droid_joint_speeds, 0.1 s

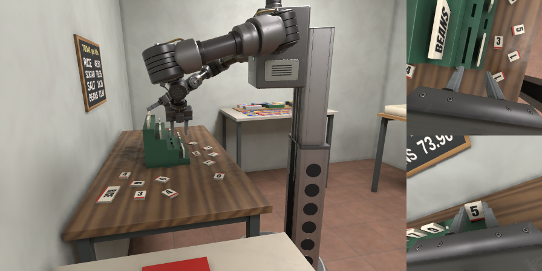R joints 71 50 -101 103 3 -37 -84, 674 -254 220, 86 26 -45, 22 -97 -13, 35. L joints 76 23 -93 113 -66 -19 -82, 451 52 157, 10 -34 -94, -96 -26 0, 47. Torso joints 844. Base. Camera 240 1108 419, 10 -96 -25, -100 -9 -4

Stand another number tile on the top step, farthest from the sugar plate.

[-0.24, -0.01, -0.07, -0.05, 0.73, 0.08, -0.56, 0.76, 0.00, 0.01, 0.00, -0.01, 0.01, 0.01, -0.02, 0.57, 0.000, 0.000, 0.000, 0.00]
